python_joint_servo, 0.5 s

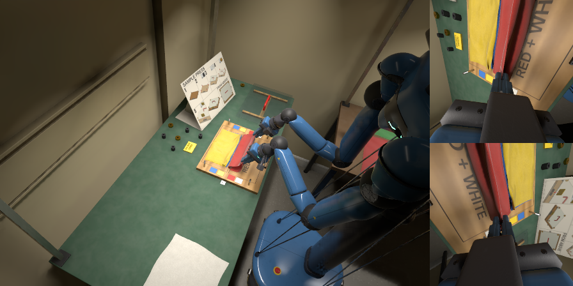R joints 8 -9 125 4 -83 -97, 478 -253 75, 53 0 -85, 85 -1 53, 8. L joints -44 7 107 -22 -89 -51, 479 -54 75, 54 -1 -84, -84 1 -54, 4. Torso joints 681. Base. Camera 400 737 1069, 19 -63 -75, -92 -39 9
right.servo_j([0.131, -0.161, 2.176, 0.069, -1.456, -1.684])
right.gripper.move(0.008)
left.servo_j([-0.768, 0.122, 1.861, -0.380, -1.550, -0.890])
left.gripper.move(0.004)
torso.move(0.681)
base.move(0.000, 0.000, 0.000)

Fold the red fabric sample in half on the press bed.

right.servo_j([0.147, -0.273, 2.186, 0.080, -1.347, -1.707])
right.gripper.move(0.006)
left.servo_j([-0.829, 0.043, 1.870, -0.412, -1.500, -0.811])
left.gripper.move(0.006)
